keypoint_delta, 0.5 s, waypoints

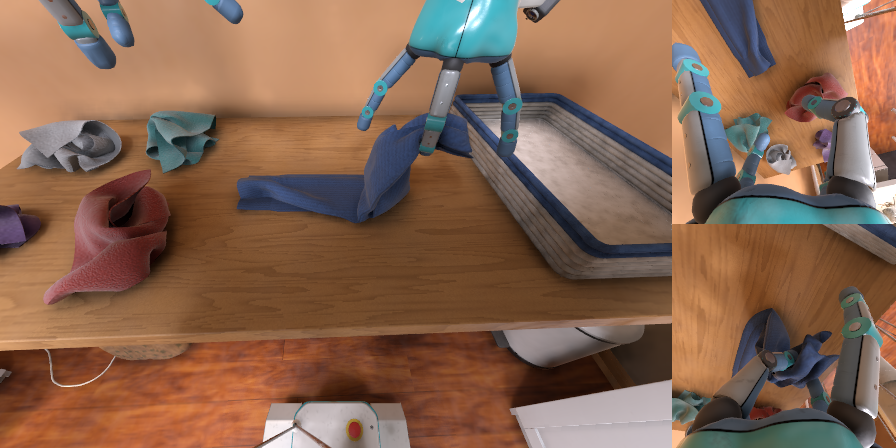R 104 131 251, 0 100 0, -37 1 -93, 0, tips 0 13 115, 76 0 122, 0 26 120, -76 0 122. L -174 41 230, 1 100 0, 35 0 -94, 55, tips 0 34 123, 95 0 110, 0 -34 123, -94 0 110. Base. Head 0 48. Camera 233, 0 74 67, 100 0 0

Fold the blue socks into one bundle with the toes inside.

R477517513496499498503499505t500519479i500500500m500461473r501500500 L500500500499500504502500496t500501500i501500499m500500500r498500498 B500500500 E500500
